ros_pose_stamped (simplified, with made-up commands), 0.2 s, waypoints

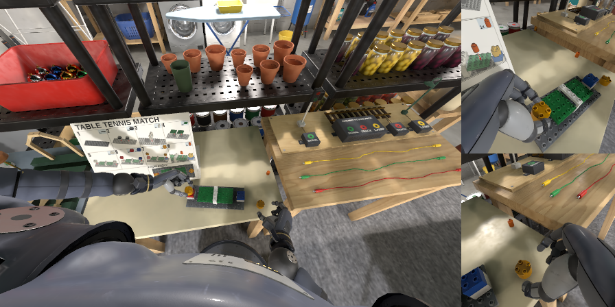R 329 -81 812, 47 49 -73, 72 -69 0, 36, tips 15 11 124, 15 82 125, 6 44 74, -10 40 66, -22 39 59. L 328 234 835, -15 -71 -69, -98 21 -1, 14, tips 15 -27 124, 15 -66 125, 7 -45 63, -10 -42 56, -22 -42 51. Camera 120 16 1455, 55 12 -83, 22 -98 0
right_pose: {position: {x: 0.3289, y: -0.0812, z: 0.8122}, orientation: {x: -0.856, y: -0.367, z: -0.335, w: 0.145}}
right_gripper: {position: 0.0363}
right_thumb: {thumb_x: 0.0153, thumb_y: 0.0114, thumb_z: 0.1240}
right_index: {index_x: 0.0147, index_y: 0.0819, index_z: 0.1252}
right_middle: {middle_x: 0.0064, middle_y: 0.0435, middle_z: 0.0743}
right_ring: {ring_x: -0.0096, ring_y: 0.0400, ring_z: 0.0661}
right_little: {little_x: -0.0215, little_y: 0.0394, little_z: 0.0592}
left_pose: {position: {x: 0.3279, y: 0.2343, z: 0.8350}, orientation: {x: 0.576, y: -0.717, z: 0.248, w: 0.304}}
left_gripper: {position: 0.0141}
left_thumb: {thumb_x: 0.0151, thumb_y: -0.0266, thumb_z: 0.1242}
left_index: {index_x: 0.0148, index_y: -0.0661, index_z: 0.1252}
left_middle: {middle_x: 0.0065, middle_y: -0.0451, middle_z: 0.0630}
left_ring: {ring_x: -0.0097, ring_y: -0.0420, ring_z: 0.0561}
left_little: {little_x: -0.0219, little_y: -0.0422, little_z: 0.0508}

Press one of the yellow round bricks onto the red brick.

right_pose: {position: {x: 0.3284, y: -0.0817, z: 0.8126}, orientation: {x: -0.854, y: -0.372, z: -0.334, w: 0.146}}
right_gripper: {position: 0.0361}
right_thumb: {thumb_x: 0.0156, thumb_y: 0.0118, thumb_z: 0.1240}
right_index: {index_x: 0.0147, index_y: 0.0815, index_z: 0.1252}
right_middle: {middle_x: 0.0057, middle_y: 0.0432, middle_z: 0.0742}
right_ring: {ring_x: -0.0096, ring_y: 0.0400, ring_z: 0.0659}
right_little: {little_x: -0.0216, little_y: 0.0396, little_z: 0.0591}
left_pose: {position: {x: 0.3281, y: 0.2337, z: 0.8348}, orientation: {x: 0.579, y: -0.714, z: 0.247, w: 0.305}}
left_gripper: {position: 0.0001}
left_thumb: {thumb_x: 0.0186, thumb_y: -0.0598, thumb_z: 0.1111}
left_index: {index_x: 0.0211, index_y: -0.0337, index_z: 0.1112}
left_ring: {ring_x: -0.0106, ring_y: -0.0418, ring_z: 0.0559}
left_little: {little_x: -0.0216, little_y: -0.0422, little_z: 0.0507}
